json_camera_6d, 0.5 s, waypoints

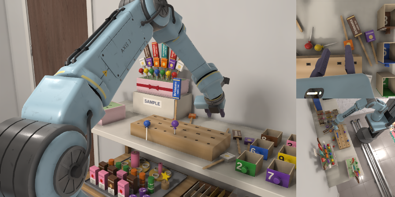R 270 57 941, 42 64 65, 85 -2 -53, 39. Base. Camera 391, 1 -97 -25
{"arm": {"position": [0.270, 0.057, 0.941], "rotation": [0.322, -0.772, 0.548, 0.851, -0.018, -0.525], "gripper": 0.039}, "base": [0.000, 0.000, 0.000]}

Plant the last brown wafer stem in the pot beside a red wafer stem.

{"arm": {"position": [0.361, 0.098, 0.963], "rotation": [0.224, -0.749, 0.624, 0.957, 0.047, -0.286], "gripper": 0.039}, "base": [0.000, 0.000, 0.000]}
